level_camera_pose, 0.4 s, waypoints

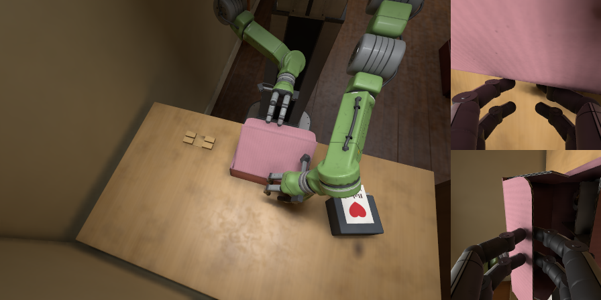R 118 603 382, -33 7 -94, 2 100 7, 3, tips 18 -7 144, 18 13 148, -18 13 148, -18 -8 144. L 120 695 187, -39 91 13, 86 41 -30, 26, tips 19 20 146, 18 -21 147, -18 -21 147, -18 21 146. Base. Camera 1561, -6 90 43, 100 6 0
R529651345467507406502600507003t500500500i500500500m500500500r500500500 L530674297461591513586541470026t500500500i500500500m500500500r500500500 B500500500

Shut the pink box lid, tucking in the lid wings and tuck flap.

R531646348470545416515589542054t500467502i500519499m500519499r500475503 L530674297462591513587541471025t500499500i500499500m500501500
